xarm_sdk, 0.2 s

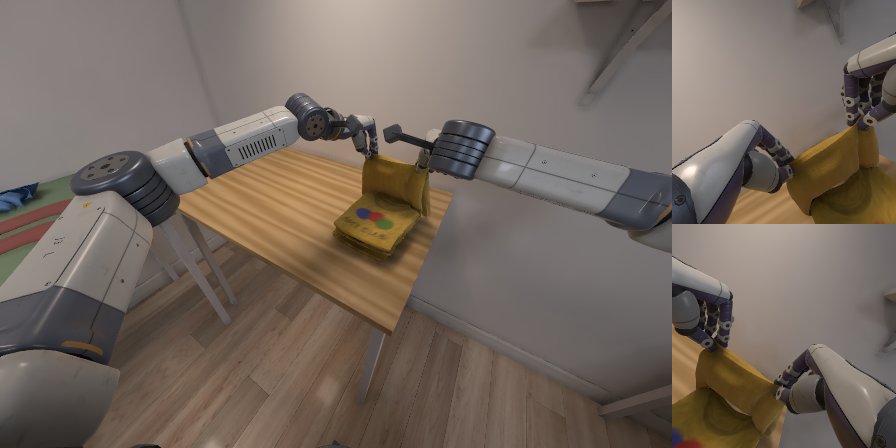R 667 -109 209, 51 7 -86, 85 -24 48, 1, tips 16 41 124, 22 54 127, 5 58 125, -12 49 121, -28 50 109. L 729 13 211, 31 -39 -87, -75 46 -47, 0, tips 16 -38 124, 22 -53 126, 6 -54 126, -13 -47 122, -28 -49 109. Base. Head 9 40. Camera 134 13 453, 76 12 -64, 16 -99 0
right.set_servo_cartesian([667.3, -109.1, 208.9, 151.0, -10.6, 80.1])
right.set_gripper_position(5)
right.move_thumb(16.2, 40.6, 124.4)
right.move_index(21.7, 54.4, 126.8)
right.move_middle(4.6, 57.9, 124.7)
right.move_ring(-12.4, 48.6, 121.3)
right.move_little(-28.0, 50.5, 109.4)
left.set_servo_cartesian([729.2, 12.6, 210.6, -151.3, -8.8, -126.2])
left.set_gripper_position(4)
left.move_thumb(16.3, -37.9, 124.3)
left.move_index(21.8, -53.0, 126.5)
left.move_middle(5.8, -53.7, 125.7)
left.move_ring(-13.0, -47.0, 122.0)
left.move_little(-27.6, -48.9, 109.2)
base.move(0.0, 0.0, 0.0)
head.move(9.2, 40.1)

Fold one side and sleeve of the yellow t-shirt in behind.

right.set_servo_cartesian([661.7, -106.0, 204.9, 151.0, -10.5, 80.2])
right.set_gripper_position(0)
right.move_thumb(19.9, 78.0, 103.5)
right.move_index(18.5, 27.2, 113.8)
right.move_middle(5.0, 49.3, 121.2)
right.move_ring(-12.0, 48.7, 122.0)
right.move_little(-28.0, 50.9, 109.4)
left.set_servo_cartesian([723.8, 14.8, 206.6, -151.4, -8.8, -126.3])
left.set_gripper_position(0)
left.move_thumb(20.6, -75.4, 104.0)
left.move_index(18.6, -28.6, 114.7)
left.move_middle(5.2, -42.3, 119.8)
left.move_ring(-13.0, -46.9, 122.0)
left.move_little(-27.2, -49.3, 109.1)
